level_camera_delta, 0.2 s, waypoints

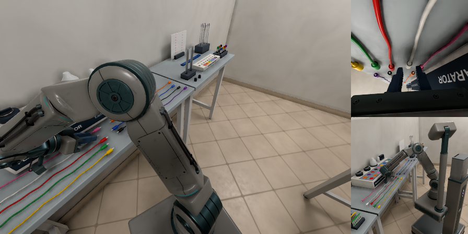R -338 423 335, 32 65 69, -91 -1 42, 27. Base. Camera 451, 0 69 73, 100 0 0

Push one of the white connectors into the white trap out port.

R501512503500499500500 B500500500
